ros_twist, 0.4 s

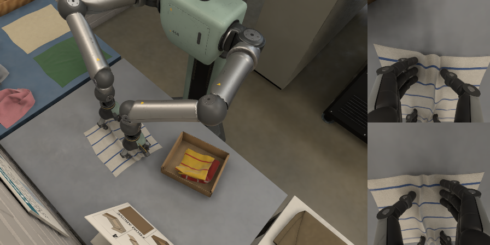R 510 -93 18, -1 1 -100, -97 23 1, 49, tips 0 -36 145, 23 31 146, 0 30 146, -23 31 147. L 549 79 18, -1 1 -100, 98 -22 -1, 46, tips 0 34 144, 23 -30 146, 0 -30 146, -23 -30 146. Base. Camera 903 499 1202, -44 -26 -86, -62 78 8

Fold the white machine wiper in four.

right_twist: {linear: {x: 0.000, y: 0.000, z: 0.000}, angular: {x: 0.00, y: 0.00, z: 0.00}}
right_gripper: {position: 0.021}
right_thumb: {thumb_x: 0.000, thumb_y: 0.034, thumb_z: -0.007}
right_index: {index_x: 0.000, index_y: -0.022, index_z: -0.006}
right_middle: {middle_x: 0.000, middle_y: -0.020, middle_z: -0.005}
right_ring: {ring_x: 0.000, ring_y: -0.021, ring_z: -0.005}
left_twist: {linear: {x: 0.002, y: 0.001, z: 0.001}, angular: {x: 0.00, y: 0.00, z: 0.00}}
left_gripper: {position: 0.022}
left_thumb: {thumb_x: 0.000, thumb_y: -0.023, thumb_z: -0.004}
left_index: {index_x: 0.000, index_y: 0.016, index_z: -0.001}
left_middle: {middle_x: 0.000, middle_y: 0.017, middle_z: -0.001}
left_ring: {ring_x: 0.000, ring_y: 0.017, ring_z: -0.002}
cmd_vel: {linear: {x: 0.000, y: 0.000}, angular: {z: 0.000}}
